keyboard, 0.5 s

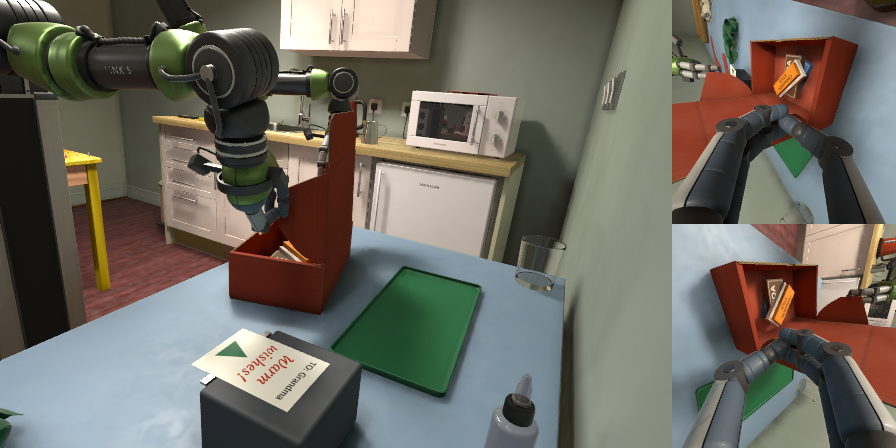R -80 175 577, 17 62 77, 14 -79 60, 0, tips 0 -2 143, 12 3 145, -12 2 145. L -9 174 897, -16 62 -77, 13 79 60, 0, tips 0 3 144, 12 -4 146, -12 -2 145. Base. Camera 358, 2 31 95, 100 -7 0

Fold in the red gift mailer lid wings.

R> d9 r2 w37 thumb 0 5 -2 index 0 -4 -1 middle 0 -4 -2 L> a8 r2 s39 thumb 0 -2 -1 index 0 2 0 middle 0 1 -1
